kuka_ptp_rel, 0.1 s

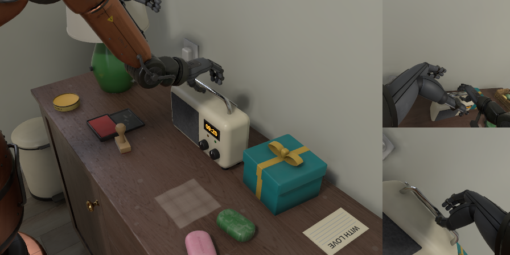R joints 1 54 -11 96 -9 -37 -7, 670 -193 196, 49 3 -87, 87 5 49, 27, tips 13 23 104, 18 61 105, 3 63 105, -10 61 102. L joints 22 44 37 104 -52 -14 72, 586 -28 369, 7 -92 -39, -100 -8 1, 81, tips 13 10 103, 18 -89 104, 3 -89 105, -11 -90 102. Torso joints 212. Camera 140 -912 700, 45 68 -58, 83 -56 -2

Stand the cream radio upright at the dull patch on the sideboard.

R: PTP_REL {A1 0.29, A2 1.16, A3 0.10, A4 -1.29, A5 -0.12, A6 0.11, A7 0.13}
R: GRIP(23.8)
R: SET_thumb({thumb_x 1.0, thumb_y 8.2, thumb_z -2.5})
R: SET_index({index_x 0.0, index_y -3.8, index_z -0.9})
L: PTP_REL {A1 0.01, A2 0.06, A3 0.02, A4 -0.06, A5 -0.04, A6 0.04, A7 0.02}
